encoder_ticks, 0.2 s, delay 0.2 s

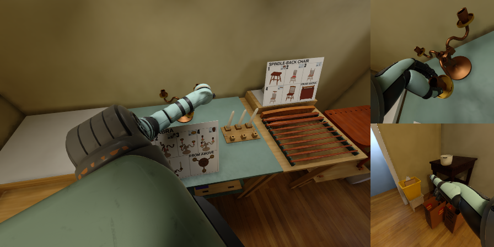R joints -28 44 44 99 55 -53 89, 278 -707 337, 74 6 -67, 8 -100 0, 0, tips 54 81 67, 19 68 88, 4 70 94. L joints 15 37 0 84 43 -126 135, 405 530 202, 1 2 -100, 10 -99 -2, 24, tips 13 -21 105, 20 -57 105, 5 -58 105. Torso joints 418. Base. Head 54 50. Camera 39 62 786, 37 52 -77, 81 -59 0
1734,2550,2549,3172,2678,1439,3062,0,54,81,67,19,68,88,4,70,94,2214,2473,2043,3006,2540,616,3581,24,13,-21,105,20,-57,105,5,-58,105,418,0,0,2048,2663,2617

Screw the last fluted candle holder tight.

1734,2550,2550,3173,2677,1438,3063,0,54,81,67,19,68,88,4,70,94,2120,2613,1961,3106,2546,903,3297,9,14,-30,103,20,-53,105,5,-53,104,418,0,0,2048,2662,2617
